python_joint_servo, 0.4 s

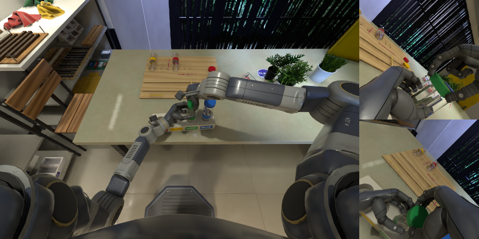R joints 34 82 -96 105 49 -66 63, 500 -59 181, 0 1 -100, 96 28 0, 43, tips 14 17 124, 24 73 125, 6 77 125, -9 41 60, -21 39 54. L joints 32 8 -52 74 116 -34 -25, 503 -58 123, 5 -100 -1, -100 -5 -5, 41, tips 15 -18 124, 21 -74 126, 4 -74 126, -13 -74 121, -27 -70 109. Torso joints 572. Base. Head 0 57. Camera 102 -1 669, 54 0 -84, 0 -100 0
right.servo_j([0.602, 1.437, -1.671, 1.826, 0.854, -1.157, 1.094])
right.gripper.move(0.043)
right.move_thumb(0.014, 0.017, 0.124)
right.move_index(0.024, 0.073, 0.125)
right.move_middle(0.006, 0.077, 0.125)
right.move_ring(-0.009, 0.041, 0.060)
right.move_little(-0.021, 0.039, 0.054)
left.servo_j([0.557, 0.136, -0.900, 1.291, 2.022, -0.594, -0.438])
left.gripper.move(0.041)
left.move_thumb(0.015, -0.018, 0.124)
left.move_index(0.021, -0.074, 0.126)
left.move_middle(0.004, -0.074, 0.126)
left.move_ring(-0.013, -0.074, 0.121)
left.move_little(-0.027, -0.070, 0.109)
torso.move(0.572)
base.move(0.000, 0.000, 0.000)
head.move(-0.001, 0.999)

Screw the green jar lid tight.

right.servo_j([0.356, 1.405, -1.630, 1.733, 0.763, -1.649, 1.730])
right.gripper.move(0.027)
right.move_thumb(0.018, 0.055, 0.112)
right.move_index(0.022, 0.054, 0.120)
right.move_middle(0.006, 0.055, 0.118)
right.move_ring(-0.009, 0.042, 0.057)
right.move_little(-0.021, 0.040, 0.052)
left.servo_j([0.558, 0.135, -0.897, 1.285, 2.024, -0.593, -0.442])
left.gripper.move(0.026)
left.move_thumb(0.014, -0.057, 0.111)
left.move_index(0.021, -0.055, 0.121)
left.move_middle(0.005, -0.063, 0.123)
left.move_ring(-0.012, -0.069, 0.120)
left.move_little(-0.028, -0.069, 0.109)
head.move(-0.001, 0.997)
